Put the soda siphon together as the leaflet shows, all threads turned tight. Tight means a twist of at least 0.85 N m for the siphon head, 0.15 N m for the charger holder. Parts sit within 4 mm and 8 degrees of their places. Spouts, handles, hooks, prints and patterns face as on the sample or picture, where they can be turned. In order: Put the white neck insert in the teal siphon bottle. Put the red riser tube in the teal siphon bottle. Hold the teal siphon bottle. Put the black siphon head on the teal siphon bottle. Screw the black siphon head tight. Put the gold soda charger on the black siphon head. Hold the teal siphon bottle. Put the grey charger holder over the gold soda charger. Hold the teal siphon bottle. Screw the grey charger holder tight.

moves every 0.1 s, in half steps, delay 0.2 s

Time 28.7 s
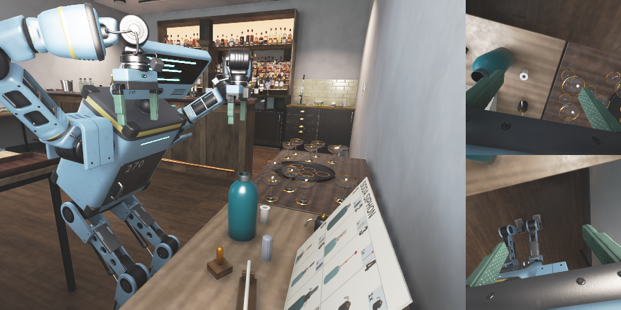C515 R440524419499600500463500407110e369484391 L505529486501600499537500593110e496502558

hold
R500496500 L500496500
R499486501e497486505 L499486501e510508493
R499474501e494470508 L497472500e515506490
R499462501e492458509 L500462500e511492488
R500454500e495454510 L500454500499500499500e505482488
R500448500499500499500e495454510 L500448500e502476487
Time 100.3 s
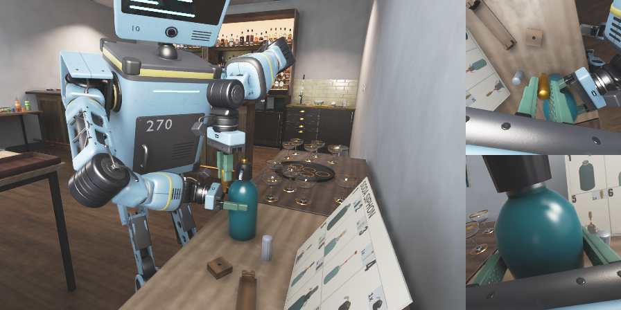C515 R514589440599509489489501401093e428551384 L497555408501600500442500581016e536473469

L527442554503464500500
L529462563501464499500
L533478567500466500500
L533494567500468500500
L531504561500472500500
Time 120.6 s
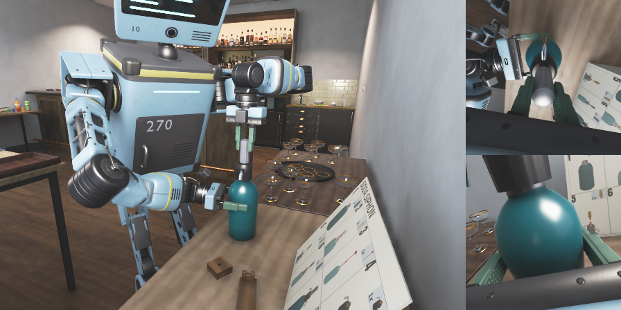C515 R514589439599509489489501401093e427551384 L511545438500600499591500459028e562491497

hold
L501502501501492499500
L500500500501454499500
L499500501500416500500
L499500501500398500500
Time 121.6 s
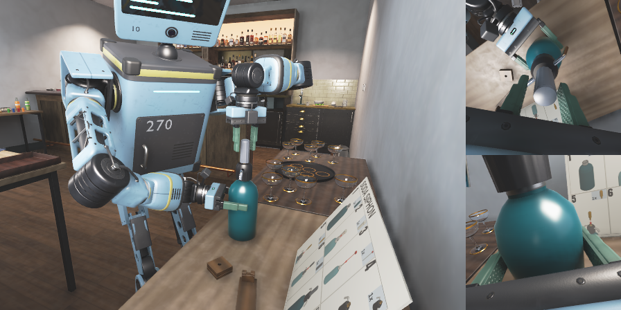C515 R514589440599509489489500401093e428551384 L511545438500600500588500548044e561487497

L500500500501392499500e496482501
L500500500501394499500
L499500499500394500500
L500500500500394500500e494480503
L500500500501394499500
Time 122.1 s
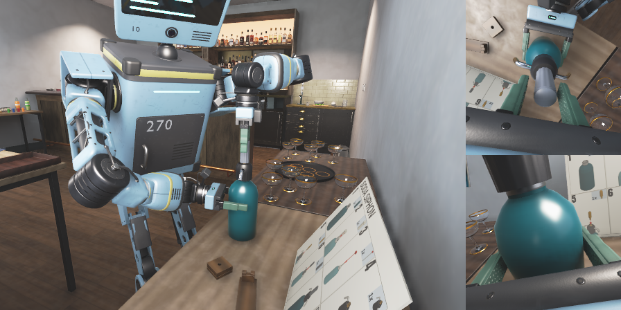C515 R514589440599509489489500401093e428552384 L511545438500600500506500600044e560483498

L500500500501394499500
L500500500500394500500
L500500500499392499500e491478502
L500500500500392497500
L499500499501394499500e490474501
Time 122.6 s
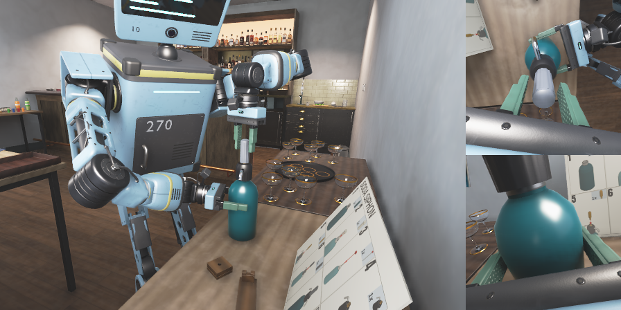C515 R514589440599509489489500401093e428552384 L511545438499600500419499558044e559478498

L500500500500394500500
L500498500500394500500
L500500500501394499500e489472502
L500500500501394499500
L499500501501394499500
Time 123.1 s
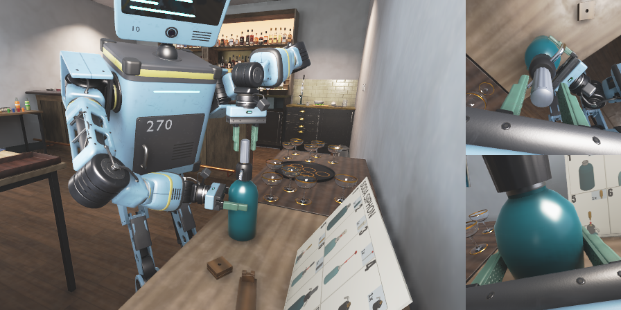C515 R514589440599509489489500401093e428551384 L511545438500600500407499462044e556472499

L499500501501400499500
L499500499500438500500
L501500499500478500500
L500500500
L500500500500500500460
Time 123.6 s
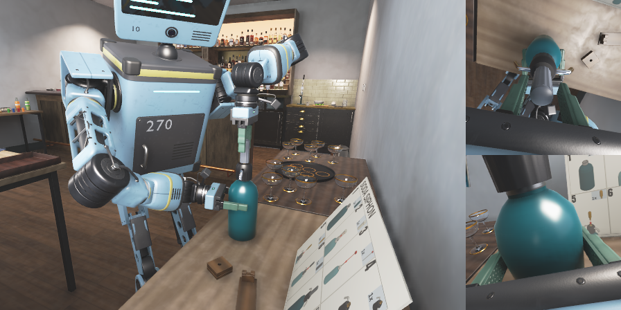C515 R514589440599509489489500401093e428551384 L511545438500600500469500405044e553466498

L500500500500502500460
L500500500500502500460
L499500499500500500471
L499500499500508500500
L499500499499544501500e503506500
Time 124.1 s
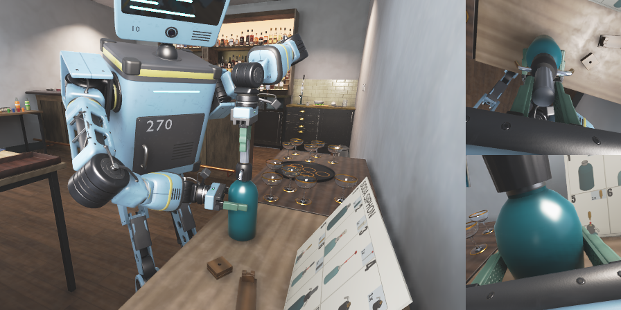C515 R514589440599509489489501401093e427551384 L511545439500600500470500404028e553466499

L499500499499584501500
L499500499499604501500
L500500497499608501500
L500500497497606503500e513524502
L499500499498606504500
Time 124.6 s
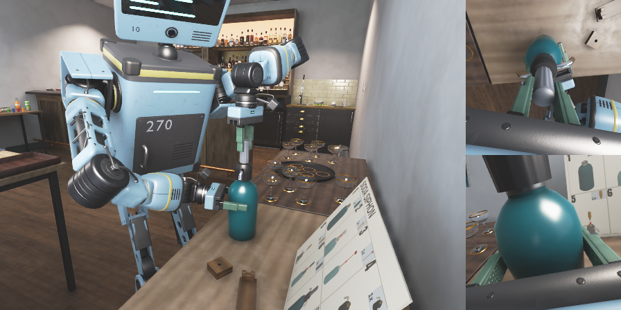C515 R514589439599509489489501401093e427552384 L511545439500600501426501432028e555469498

L499500499497608503500
L499500499498608504500e510522502
L499500499498606504500
L497500497498606504500
L497500497498608504500e510524502
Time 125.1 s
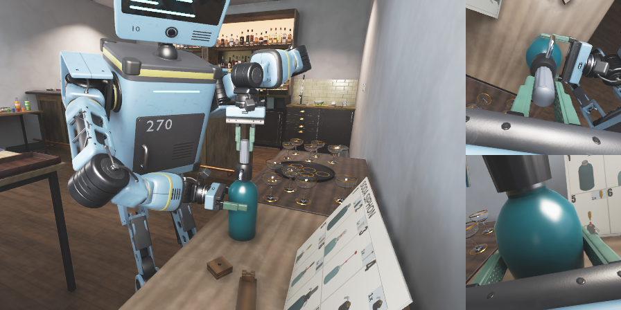C515 R514589440599509489489501401093e427551384 L511545439501600501404501526028e557475498

L499500499500608506500
L499500499501606504500
L497500500501606504500e507516502
L497500500501606504500
L497500500501606504500
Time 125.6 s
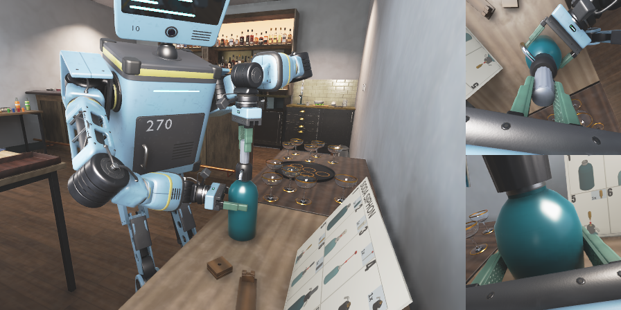C515 R514589439599509489489501401093e427551384 L511545438501600500471500596028e559481498

L499500499501606504500
L499500499501606504500e503518497
L497500500501606504500
L497500500501608501500e503516497
L499500501501608501500
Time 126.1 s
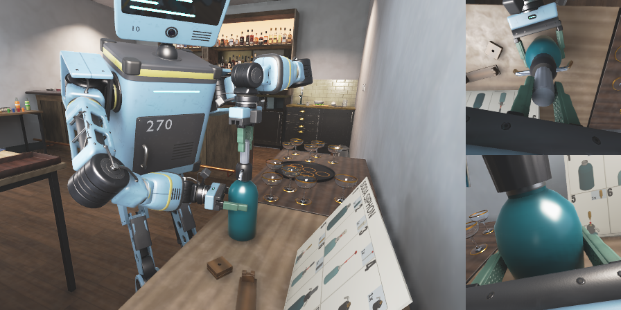C515 R514589439599509489489501401093e427551384 L511545438501600500565500576028e561486497

L500500500503606503500e503510500
L500500500501606501500
L499500499501598501500
L499500499501562501500
hold
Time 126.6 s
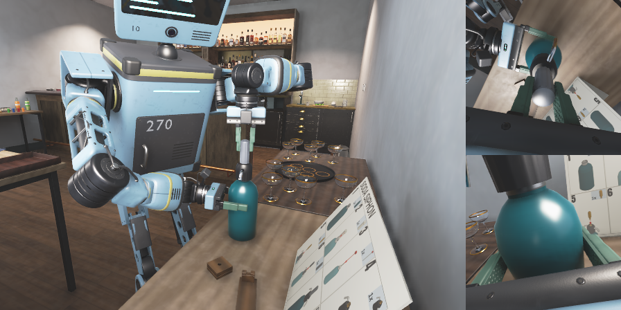C515 R514589439599509489489501401093e427551384 L511545438500600499599500485028e561490497

L500500500501504501500
hold
hold
L497500500501498501516
hold
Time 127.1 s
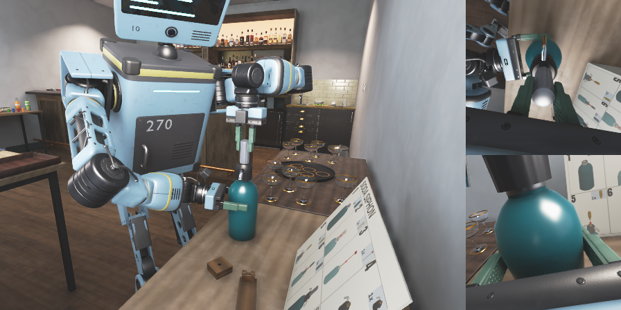C515 R514589439599509489489501401093e427551384 L511545438500600500591500459028e562491497

L500500500
L500500500501500499500
L500500500501494499500
L500500500500456500500
L500500500500414500500e498482504
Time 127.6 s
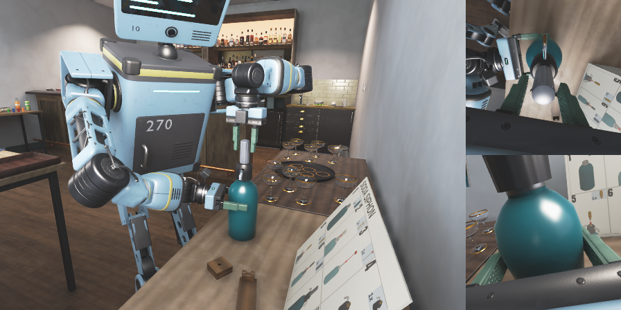C515 R514589440599509489489500401093e428551384 L511545438500600500591500459044e561491497

L499500501500396500500
L500498500501394499500
L500500500501394499500
L500500500501394499500e497480503
L500500500500394500500
